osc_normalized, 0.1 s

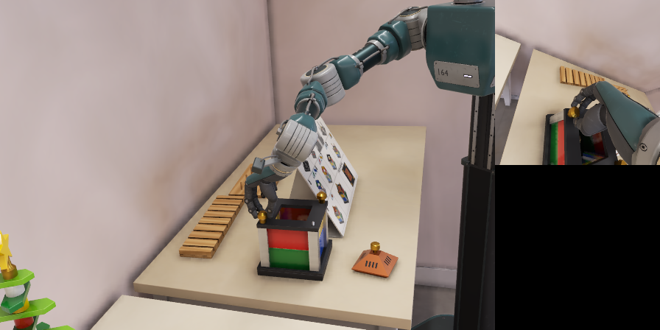R 665 -60 159, 0 0 -100, 24 -97 0, 11, tips 6 34 122, 24 62 125, 4 58 124, -10 42 56, -22 42 51. Base. Camera 1222 892 714, -45 -81 -36, -85 51 -9

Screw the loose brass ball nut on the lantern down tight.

[0.002, 0.000, -0.001, 0.000, 0.000, 0.000, 0.76, 0.005, -0.007, 0.000, 0.001, 0.013, 0.000, 0.000, 0.000, 0.000, 0.000, 0.000, 0.000, 0.000, 0.000, 0.000, 0.000, 0.000, 0.000]
